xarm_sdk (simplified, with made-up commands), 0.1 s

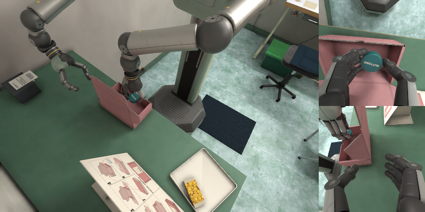R 656 -213 943, -7 73 -68, 100 4 -5, 61, tips 0 -40 145, 23 38 146, 0 38 146, -23 39 146. L 523 -13 875, -1 0 -100, -6 100 1, 46, tips 0 32 145, 23 -19 146, 0 -32 146, -23 -25 147. Base. Camera 867 364 1577, -46 -30 -84, -63 78 7
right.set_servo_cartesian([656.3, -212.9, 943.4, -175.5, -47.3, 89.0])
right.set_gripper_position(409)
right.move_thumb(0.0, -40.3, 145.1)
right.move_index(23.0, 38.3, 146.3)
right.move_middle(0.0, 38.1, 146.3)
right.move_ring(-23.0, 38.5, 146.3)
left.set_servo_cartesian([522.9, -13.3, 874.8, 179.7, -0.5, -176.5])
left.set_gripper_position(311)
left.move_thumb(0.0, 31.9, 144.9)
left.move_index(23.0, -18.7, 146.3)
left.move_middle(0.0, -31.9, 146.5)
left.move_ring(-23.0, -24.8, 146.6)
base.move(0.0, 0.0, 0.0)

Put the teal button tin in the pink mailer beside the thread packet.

right.set_servo_cartesian([656.4, -211.9, 943.7, -175.4, -47.3, 89.0])
right.move_thumb(0.0, -39.9, 145.1)
right.move_index(23.0, 37.7, 145.9)
right.move_middle(0.0, 37.8, 146.0)
right.move_ring(-23.0, 38.6, 146.3)
left.set_servo_cartesian([524.3, -12.8, 838.9, 179.9, -0.2, -176.6])
left.set_gripper_position(213)
left.move_thumb(0.0, 22.5, 142.1)
left.move_index(23.0, -13.7, 144.4)
left.move_middle(0.0, -26.5, 145.6)
left.move_ring(-23.0, -17.6, 144.8)
base.move(0.0, 0.1, 0.0)
